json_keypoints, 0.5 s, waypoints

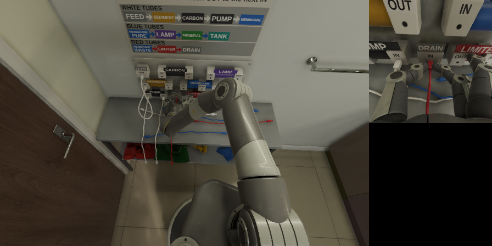R 617 484 883, 87 27 -41, 30 -95 0, 7, tips 0 -17 174, 30 94 176, 0 13 177, -30 95 176. Base. Head 22 60. Camera 3 183 1780, 47 19 -86, 37 -93 0
{"arm": {"points": [512.3, 451.5, 932.0, 612.9, 496.8, 883.0, 620.9, 471.1, 883.0], "thumb": [0.0, -16.8, 174.4], "index": [30.3, 94.1, 175.9], "middle": [0.0, 13.4, 177.2], "ring": [-30.3, 94.9, 176.0]}, "base": [0.0, 0.0, 0.000], "head": [0.382, 1.043]}

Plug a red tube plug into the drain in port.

{"arm": {"points": [509.9, 450.8, 932.6, 609.7, 498.9, 883.6, 619.4, 467.8, 883.7], "thumb": [0.0, -20.2, 174.4], "middle": [0.0, 16.8, 177.5], "ring": [-30.3, 95.3, 176.0]}, "base": [-0.1, 0.0, 0.001]}
